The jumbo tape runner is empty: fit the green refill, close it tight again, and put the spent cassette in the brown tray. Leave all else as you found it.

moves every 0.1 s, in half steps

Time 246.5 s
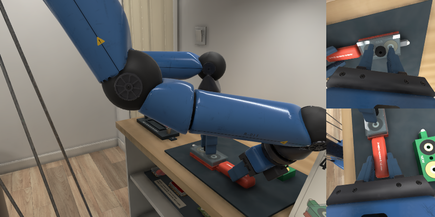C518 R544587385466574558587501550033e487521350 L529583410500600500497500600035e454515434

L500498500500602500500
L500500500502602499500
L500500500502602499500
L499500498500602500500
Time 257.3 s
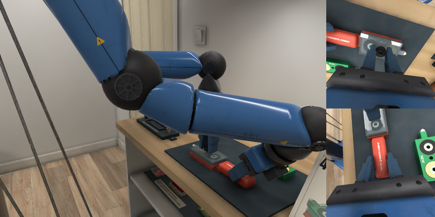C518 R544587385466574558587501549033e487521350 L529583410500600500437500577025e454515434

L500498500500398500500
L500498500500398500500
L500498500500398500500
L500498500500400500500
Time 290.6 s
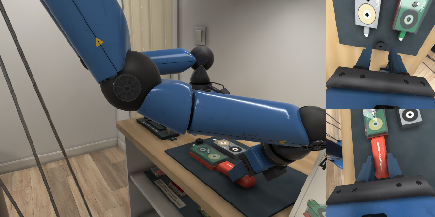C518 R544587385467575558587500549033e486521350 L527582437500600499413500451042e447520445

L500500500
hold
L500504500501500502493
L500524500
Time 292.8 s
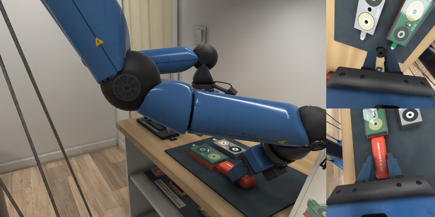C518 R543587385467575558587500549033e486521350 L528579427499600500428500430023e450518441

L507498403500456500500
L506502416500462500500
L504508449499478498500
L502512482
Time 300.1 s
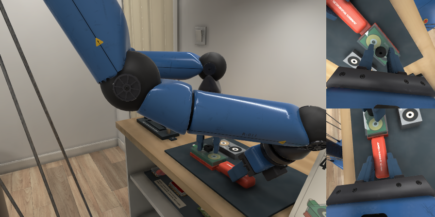C518 R544587385467575558587500549033e486521350 L529584410500600500404500527034e454514434

L500498500500392500500
L500498500500392500500
L498500501500392500500
L498500501500392500500
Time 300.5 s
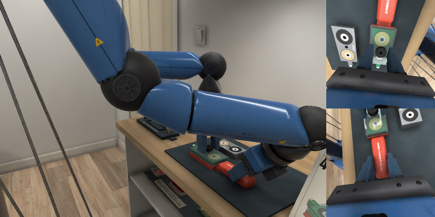C518 R544587385467575558587500549033e486521350 L529584410500600500415500447034e454515434

L500500500500400500500
L500500500501438502500
hold
L500498500500498500500
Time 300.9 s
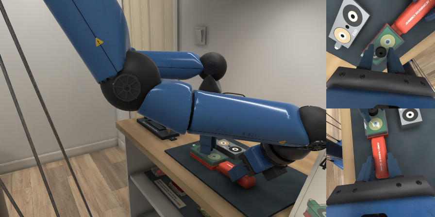C518 R544587385467575558587500549033e486521350 L529584410499600500450499414034e454514434

L500498500502500499466
hold
hold
hold
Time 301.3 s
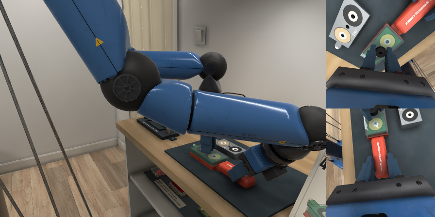C518 R544587385467575558587500549033e486521350 L529584410499600500450500414025e454514434

L500500500
hold
L500500500500508500500
L500500500498546501500
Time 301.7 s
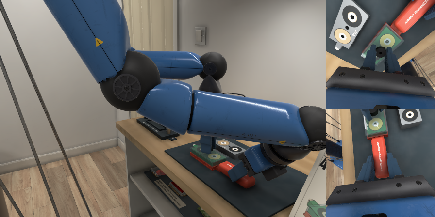C518 R544587385467575558587500549033e486521350 L529584410499600500448500415024e454514434

L500500500497588499500
L500500500499606498500
L500500500500608500500
L500500500498608501500
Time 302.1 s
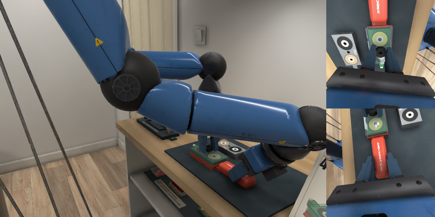C518 R544587385467575558587500549033e486521350 L529584410500600500401500483024e454514434

L500500500498608501500
L500500500500608500500
L498500501500608500500
L498500501500608500500
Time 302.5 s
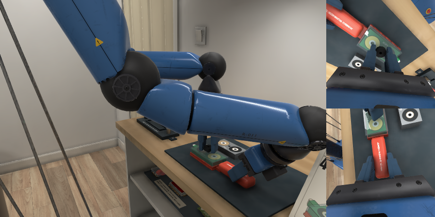C518 R544587385467575558587500549033e486521350 L529584410500600500415500553024e454515434

L500500500501608502500
L500500500501608502500
L498500501500608500500
L498500501500608500500
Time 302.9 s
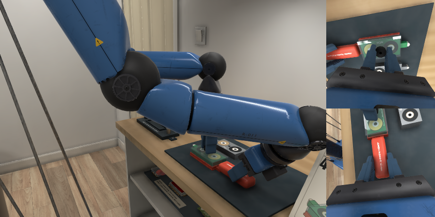C518 R544587385467575558587500549033e486521350 L529584410500600500482500598024e454515434

L498500501500608500500
L498500501500610500500
L500500500500610500500
L500500500500608500500
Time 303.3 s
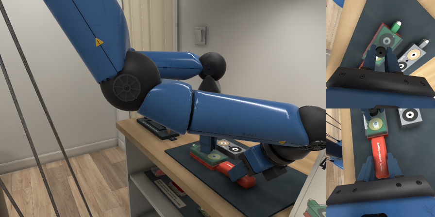C518 R544587385467575558587500549033e486521350 L529584410500600500569500572024e454515434

L500500500500608500500
L500500500500608500500
L500500500500608500500
L500500500500608500500
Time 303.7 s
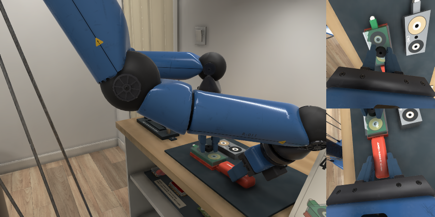C518 R543587385467575558587500549033e486521350 L529584410500600500600500497024e454514434

L500500500500608500500
L500500500500608500500
L500500500500608500500
L500500500500608500500
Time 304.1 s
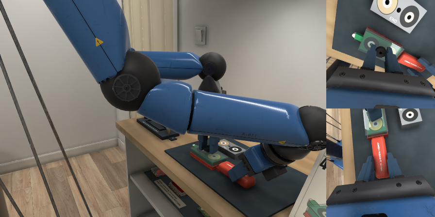C518 R543587385467575558587500549033e486521350 L529584410500600500565500424024e454514434

L500500500500608500500
L500500500500610500500
L500500500500602500510
L500500500500562500500
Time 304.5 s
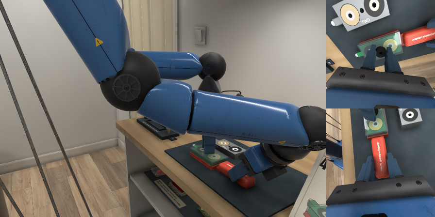C518 R543587385467575558587500549033e486521350 L529584410500600500494500400024e454514434

L500500500500520500500
hold
hold
hold
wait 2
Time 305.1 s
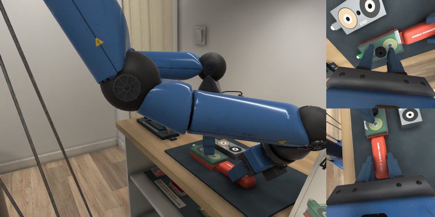C518 R544587385467575558587500549033e486521350 L529584410500600500491500400034e454514434

L500500500500454500500
L500500500500408500500
L500498500500392500500
L500498500500392500500
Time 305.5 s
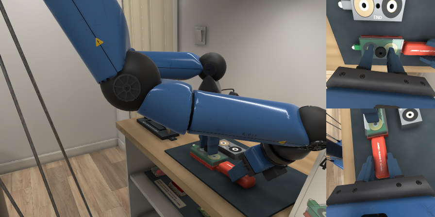C518 R544587385467575558587500549033e486521350 L529584410500600500545500411034e454514434

L498500501500392500500
L498500501500392500500
L500500500501392502500
L500500500501392502500
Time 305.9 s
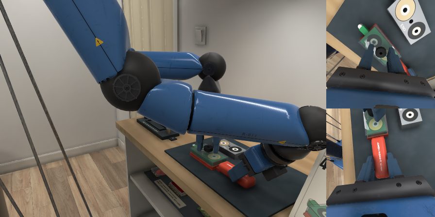C518 R544587385467575558587500549033e486521350 L529584410500600500593500463034e454514434

L500500500500390500500
L500500500500392500500
L500498500500392500500
L500498500502392499500
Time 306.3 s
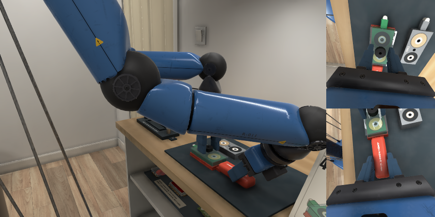C518 R544587385467575558587500549033e486521350 L529584410500600500584501554034e454514434

L500500500502392499500
L500500500500392500500
L500500500500392500500
L500500500500392500500
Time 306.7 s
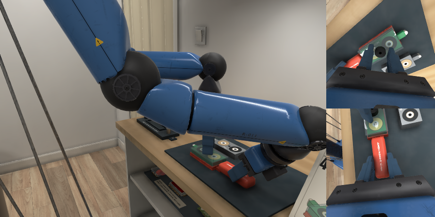C518 R544587385467575558587500549033e486521350 L529584410500600500527500596034e454514434

L500498500500392500500
L500498500500392500500
L500500500500392500500
L498500501500392500500
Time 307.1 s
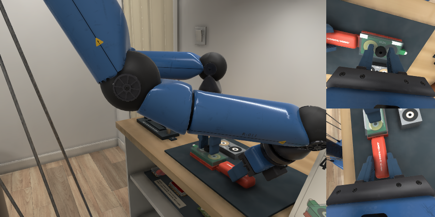C518 R544587385467575558587500549033e486521350 L530584410500600500439500579034e454514434

L498500501500390500500
L500500500500392500500
L500500500500392500500
L500498500500392500500
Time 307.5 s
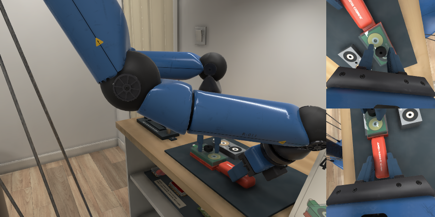C518 R544587385467575558587500549033e486521350 L529584410499600500400499507034e454514434

L500498500500392500500
L500500500502392499500
L500500500502392499500
L499500498500398500500
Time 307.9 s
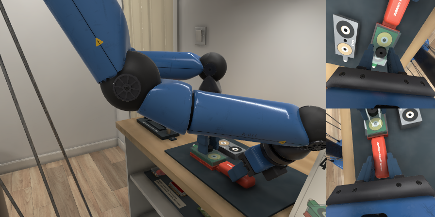C518 R544587385467575558587500549033e486521350 L530584410500600500428500431034e454514434

L499500498500438500500
L500500500500480500500
hold
L498498501500500500465
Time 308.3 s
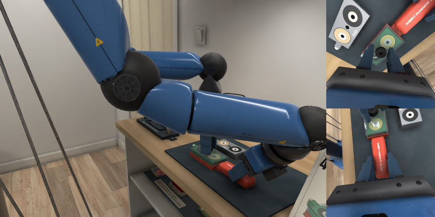C518 R544587385467575558587500549033e486521350 L530584410499600500450500414034e454514434

hold
hold
L500500500
L500500500500508500500
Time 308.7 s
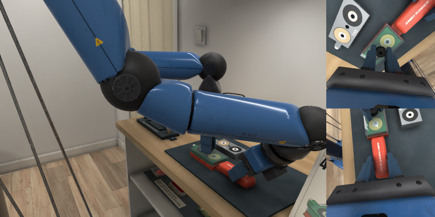C518 R544587385467575558587500549033e486521350 L529584410499600500450500414024e454514434

L500500500500546500500
L500500500500588500500
L500500500500606500500
L500500500500608500500
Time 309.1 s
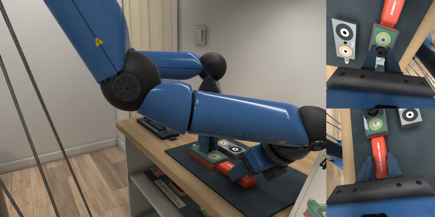C518 R544587385467575558587500549033e486521350 L529584410500600500411500453024e454514434

L500500500498608501500
L500500500498608501500
L500500500500608500500
L500500500500608500500
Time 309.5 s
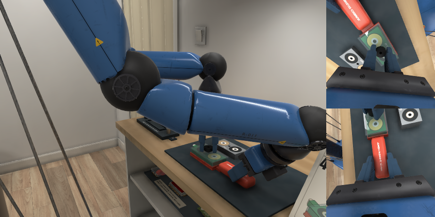C518 R544587385467575558587500549033e486521350 L529584410500600500406500534024e454514434

L500500500500608500500
L500500500500610500500
L500500500498610501500
L498500501498608501500
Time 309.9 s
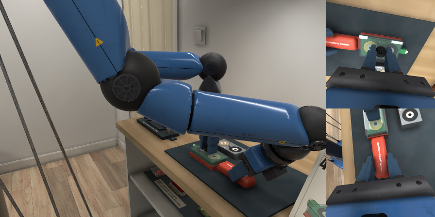C518 R544587385467575558587500549033e486521350 L530584410500600500463500593024e454514434

L498500501500608500500
L498500501500608500500
L498500501498608501500
L498500501500610500500
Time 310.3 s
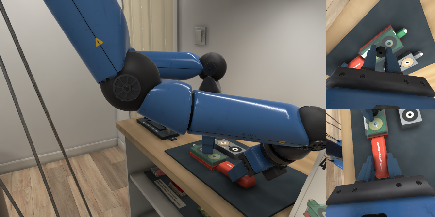C518 R544587385467575558587500549033e486521350 L529584410500600500543500590024e454514434

L498500501500610500500
L499500503500608500500
L499500503500608500500
L501500502500608500500
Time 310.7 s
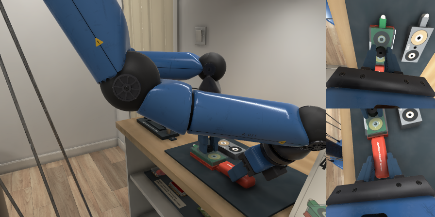C518 R544587385467575558587500549033e486521350 L529584410500600500596500528024e454515434

L501500502500608500500
L501500502500608500500
L501500502500608500500
L501500502500608500500
